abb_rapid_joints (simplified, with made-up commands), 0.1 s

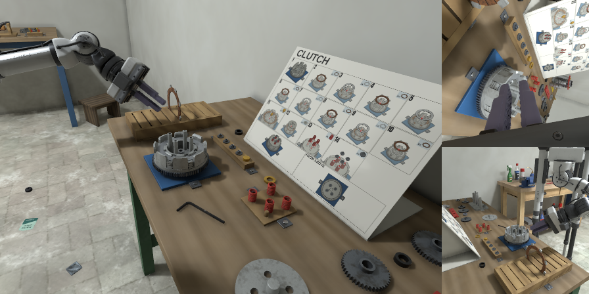R joints -73 72 89 121 -115 -57 -58, 652 -110 123, 4 -84 -54, 31 -50 81, 12. Torso joints 622. Base. Camera 71 -459 392, 83 25 -51, 31 -95 5
MoveAbsJ [-72.7,72.1,89.3,121.4,-114.9,-57.0,-57.6], v10, fine, tool0;
g_MoveTo 12.0;
Set_torso [621.8];
Set_base [0.0,0.0,0.0];

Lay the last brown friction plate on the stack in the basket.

MoveAbsJ [-67.0,79.4,87.0,115.9,-116.2,-60.5,-65.8], v300, fine, tool0;
